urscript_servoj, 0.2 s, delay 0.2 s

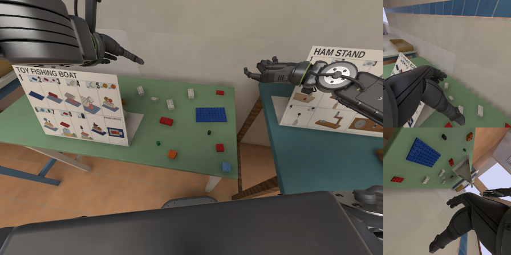R joints 30 88 -30 119 -57 20 39, 537 -294 277, 99 10 -5, -11 93 -35, 81, tips 13 -11 103, 20 89 104, 5 90 105, -8 34 55, -18 32 51. L joints 145 48 -117 135 68 -73 154, 477 125 364, 53 -51 -67, -69 -73 1, 81, tips 13 10 103, 18 -89 104, 3 -89 105, -11 -90 102, -24 -88 86. Torso joints 615. Base. Camera 122 -8 534, 56 -5 -83, -10 -100 0
servoj([0.5315, 1.5280, -0.5202, 2.0708, -0.9883, 0.3431, 0.6722]) # right
rq_move(0) # right
set_thumb([0.013, -0.011, 0.103]) # right
set_index([0.020, 0.089, 0.104]) # right
set_middle([0.005, 0.090, 0.105]) # right
set_ring([-0.008, 0.034, 0.055]) # right
set_little([-0.018, 0.032, 0.051]) # right
servoj([2.5347, 0.8454, -2.0504, 2.3573, 1.1830, -1.2677, 2.6807]) # left
rq_move(0) # left
set_thumb([0.013, 0.010, 0.103]) # left
set_index([0.018, -0.089, 0.104]) # left
set_middle([0.003, -0.089, 0.105]) # left
set_ring([-0.011, -0.090, 0.102]) # left
set_little([-0.024, -0.088, 0.086]) # left
set_torso([0.615])
set_base([0.000, 0.000, 0.0000])

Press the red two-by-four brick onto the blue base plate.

servoj([1.0217, 0.9385, -1.1647, 1.9239, -0.2471, -0.2394, 1.3917]) # right
set_thumb([0.013, -0.010, 0.103]) # right
set_ring([-0.009, 0.034, 0.056]) # right
servoj([2.5378, 0.8452, -2.0528, 2.3575, 1.1836, -1.2664, 2.6809]) # left
set_base([0.000, 0.000, 0.0001])
